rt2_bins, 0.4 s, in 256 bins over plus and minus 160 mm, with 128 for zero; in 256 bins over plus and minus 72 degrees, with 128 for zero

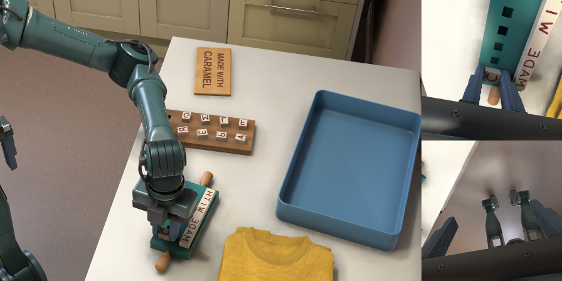R 413 57 325, 0 0 -100, 0 -100 0, 110. L 483 352 39, -1 0 -100, 85 52 -1, 25. Camera 1152 -94 1120, -54 44 -72, 60 80 4

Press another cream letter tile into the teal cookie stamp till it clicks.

0 128 128 128 128 128 128 0 128 128 130 128 128 128 175
